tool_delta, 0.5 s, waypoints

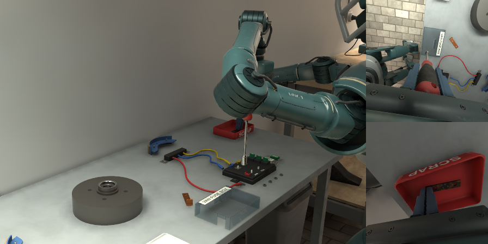R 245 629 1871, -12 98 13, -71 0 -70, 2. L 175 341 1186, 0 100 0, -72 0 70, 34. Base. Camera 652, 1 31 95, 100 -2 0

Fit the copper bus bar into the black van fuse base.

R499500497499500498512 L500500499500500500466 B500500500
